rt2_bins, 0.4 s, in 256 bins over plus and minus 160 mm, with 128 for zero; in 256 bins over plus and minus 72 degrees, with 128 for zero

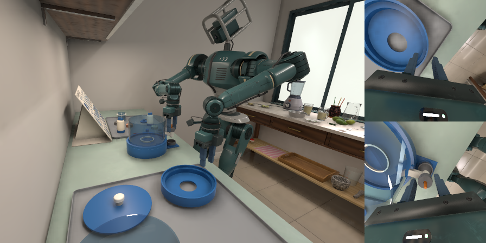R 411 7 102, 0 0 -100, -92 -40 0, 45. L 476 341 85, 0 0 -100, -100 -8 0, 36. Base. Camera 920 743 407, -59 -75 -28, -79 60 6

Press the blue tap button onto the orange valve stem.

0 129 129 169 128 128 128 151 128 128 128 128 128 128 171 128 128 128
